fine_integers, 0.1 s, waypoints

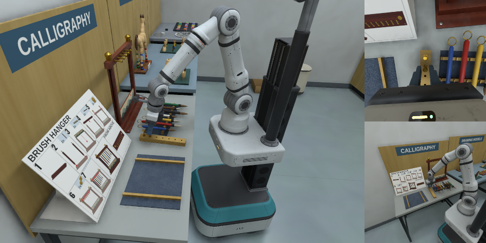R 508 93 57, 20 -4 -98, -22 -98 0, 20. Base. Camera 507 957 687, -14 -82 -56, -99 16 2
50765,9315,5706,30860,-3463,3230,1982,0,0,0

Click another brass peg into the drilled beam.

50800,9319,5637,30835,-3426,3320,0,11,0,0
